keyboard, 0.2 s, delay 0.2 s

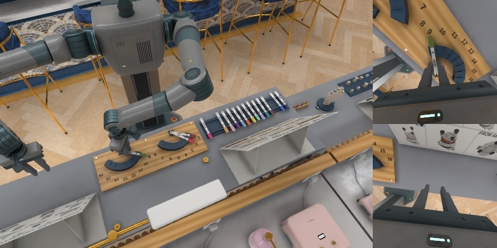R -583 954 379, 0 100 0, -92 0 -40, 38. L -265 1035 505, 0 100 0, -19 0 -98, 17. Base. Camera 1067, 1 85 53, 100 -1 0

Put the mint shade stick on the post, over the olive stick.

L> d1 r13 z8
